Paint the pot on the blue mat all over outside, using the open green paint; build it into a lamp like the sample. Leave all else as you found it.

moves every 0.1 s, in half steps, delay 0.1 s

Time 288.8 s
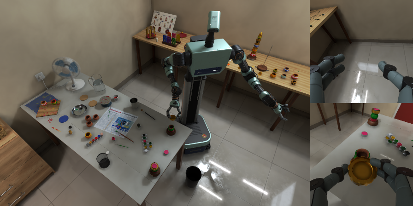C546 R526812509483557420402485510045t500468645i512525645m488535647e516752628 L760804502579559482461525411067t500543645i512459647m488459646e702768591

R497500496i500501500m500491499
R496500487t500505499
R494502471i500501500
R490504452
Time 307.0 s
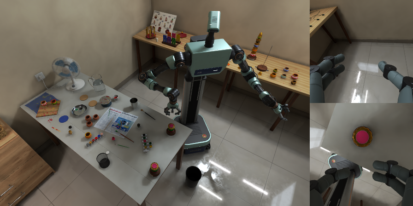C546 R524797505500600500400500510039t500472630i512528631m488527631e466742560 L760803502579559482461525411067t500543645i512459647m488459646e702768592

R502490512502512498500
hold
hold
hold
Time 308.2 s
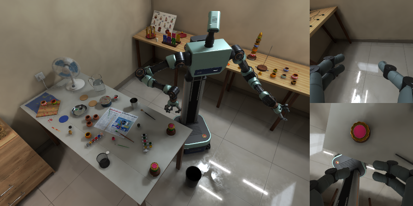C546 R524795508500600501402500520039t500472630i512528631m488527631e462732557 L760803502579559482461525411067t500543645i512459647m488459646e702768592

done
